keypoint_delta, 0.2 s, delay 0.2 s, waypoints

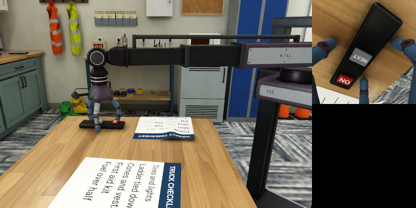R -206 342 824, 0 100 0, 5 0 100, 101, tips 0 -58 147, 50 29 147, -51 29 147. Camera 1260, 0 31 95, 100 -1 0

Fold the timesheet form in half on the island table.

R500502499500501507500501494t500504500i497498500m503498500
